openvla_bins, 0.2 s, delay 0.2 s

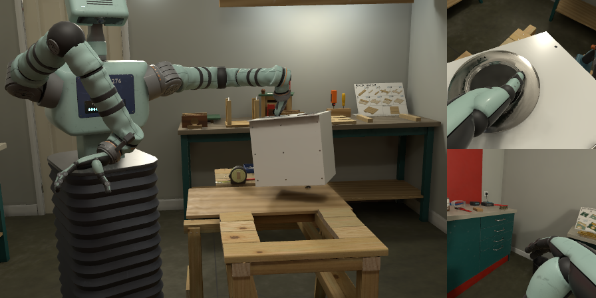R -340 100 1101, 6 86 -51, -95 -11 -29, 81, tips 13 -19 99, 18 97 99, 3 98 101. L 272 -113 1784, 74 59 33, 67 -57 -47, 0, tips 58 -81 62, 22 -50 78, 4 -50 70. Base. Camera 1337, -3 -98 -20

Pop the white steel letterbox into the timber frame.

128 128 128 128 128 128 255 128 128 128 128 128 128 128 128 128 127 124 127 137 126 141 1 128 128 128 128 128 128 128 128 128 128 128 128
